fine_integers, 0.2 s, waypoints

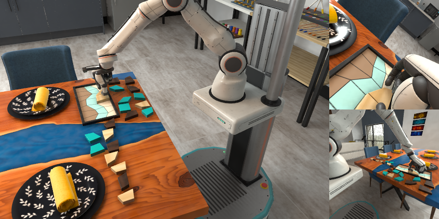R 501 -500 25, 1 2 -100, -8 -100 -3, 29, tips 24 31 155, 23 101 157, 9 62 102, -14 57 89, -31 56 80. Base. Camera 897 762 798, -44 -69 -57, -84 54 0
50148,-49987,2464,-31139,1238,-87,2945,2370,3105,15497,2311,10121,15705,911,6240,10161,-1373,5748,8918,-3071,5599,8041,0,0,0

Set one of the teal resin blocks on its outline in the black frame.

49875,-49605,3436,-31078,696,-172,2827,2352,3210,15499,2308,10088,15680,911,6151,10476,-1373,5754,9190,-2968,5592,8233,-1,13,1
